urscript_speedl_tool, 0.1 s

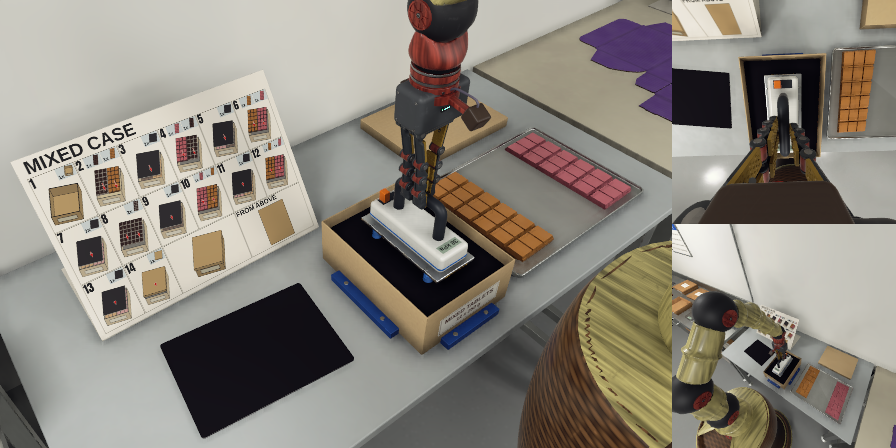R 122 577 683, 0 100 -1, 79 1 61, 17. Base. Camera 778, -1 69 72, 100 1 0

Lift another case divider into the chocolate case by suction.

speedl(in_tool([0.000, 0.000, 0.000, 0.00, 0.00, 0.00]), a=5)
rq_move(192)
set_base([0.000, 0.000, 0.00])
